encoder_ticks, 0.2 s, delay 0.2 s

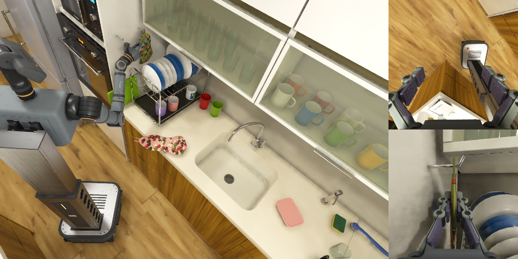R joints 26 10 97 -65 -33 -120, 696 -382 1379, 79 -51 33, -54 -84 -1, 8. L joints -3 132 120 127 -68 24, 403 337 1272, 0 0 -100, 0 -100 0, 106. Torso joints 887. Camera -605 -552 2213, 60 -13 -79, -2 -99 15
2338,2159,3151,1312,1669,687,8,2014,3550,3414,3489,1278,2318,106,887

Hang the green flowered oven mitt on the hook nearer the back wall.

2326,2164,3140,1296,1693,714,0,2014,3550,3414,3489,1278,2318,106,887
